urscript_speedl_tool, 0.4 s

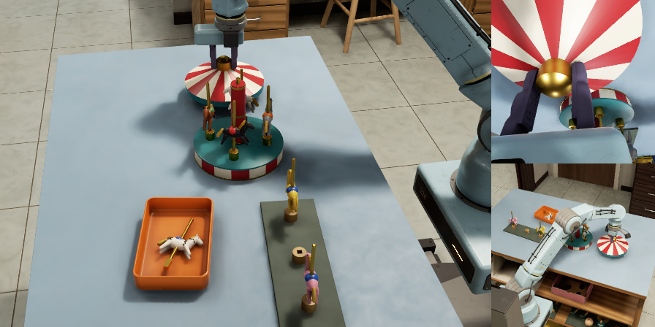R -32 715 1261, 0 100 0, 100 0 4, 33. Camera 1622, 0 62 78, 100 0 0

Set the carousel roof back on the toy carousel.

speedl(in_tool([-0.075, -0.020, -0.222, 0.00, 0.00, -0.44]), a=5)
rq_move(170)
